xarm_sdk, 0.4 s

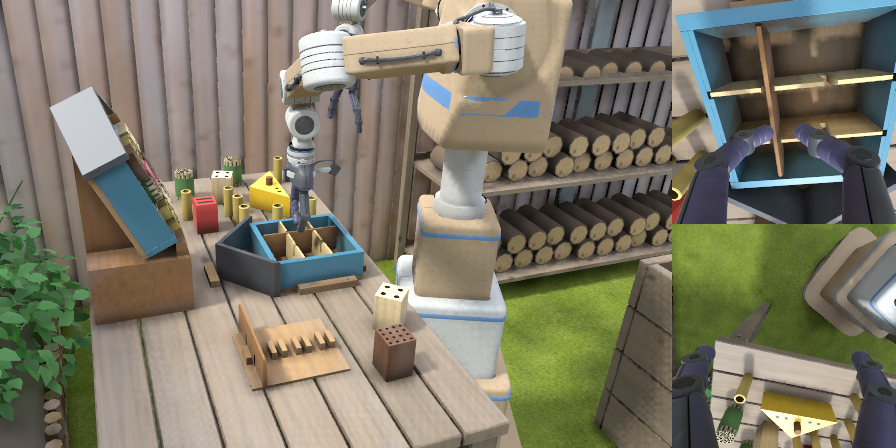R 300 -334 191, 0 0 -100, -58 82 0, 126, tips 0 -74 146, 0 74 147. L 375 147 96, 1 0 -100, -36 93 -1, 19, tips 0 18 145, 0 -18 146. Base. Camera 244 1413 715, 3 -90 -44, -100 -6 4
right.set_servo_cartesian([299.9, -333.7, 191.5, 180.0, 0.0, -144.6])
right.set_gripper_position(850)
right.move_thumb(0.0, -74.4, 146.1)
right.move_index(0.0, 73.7, 146.7)
left.set_servo_cartesian([374.7, 147.1, 96.5, -179.5, 0.7, -159.2])
left.set_gripper_position(130)
left.move_thumb(0.0, 18.4, 145.5)
left.move_index(0.0, -17.6, 145.9)
base.move(0.0, 0.0, 0.0)

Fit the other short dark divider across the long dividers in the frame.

right.set_servo_cartesian([299.8, -333.2, 191.6, 180.1, 0.0, -144.6])
right.move_index(0.0, 73.6, 146.8)
left.set_servo_cartesian([382.0, 219.2, 118.4, -179.4, 0.5, -176.1])
left.set_gripper_position(145)
left.move_thumb(0.0, 19.0, 146.4)
left.move_index(0.0, -18.9, 146.9)
base.move(0.1, 0.0, 0.0)
